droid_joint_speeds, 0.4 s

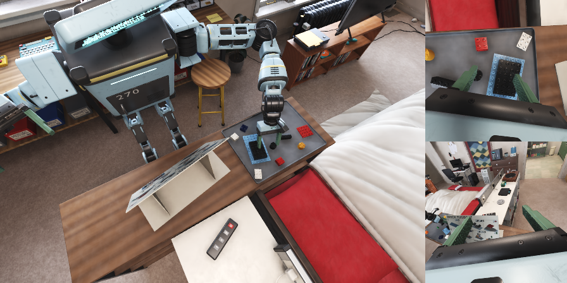R joints 57 79 20 141 -90 72 33, 387 -299 490, 86 39 -34, 42 -91 2, 110. L joints 113 74 -110 103 -100 48 14, 519 425 79, 39 -13 -91, -30 -95 0, 79. Torso joints 443. Base. Camera 775 -24 896, -42 24 -87, 48 88 1

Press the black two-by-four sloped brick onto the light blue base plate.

[0.00, 0.00, 0.00, 0.00, 0.00, 0.00, 0.00, 0.00, -0.07, 0.37, 0.13, -0.31, 0.56, 0.04, -1.07, 0.28, 0.000, 0.000, 0.000, 0.000]
